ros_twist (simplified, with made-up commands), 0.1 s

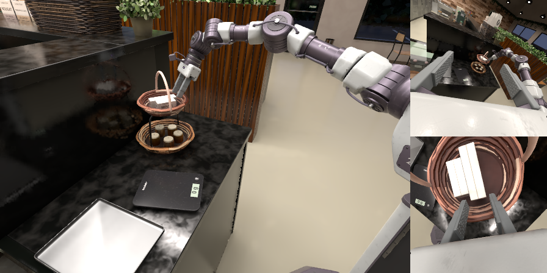R 510 -731 221, 50 5 -87, 10 -99 0, 44. L 388 42 552, 48 -87 -7, -85 -49 18, 104. Camera 717 146 604, -30 -78 -55, -94 35 3

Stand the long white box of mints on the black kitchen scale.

right_twist: {linear: {x: 0.022, y: -0.001, z: -0.060}, angular: {x: 0.00, y: 0.00, z: 0.00}}
right_gripper: {position: 0.044}
left_twist: {linear: {x: 0.000, y: 0.000, z: 0.000}, angular: {x: 0.00, y: 0.00, z: 0.00}}
left_gripper: {position: 0.104}
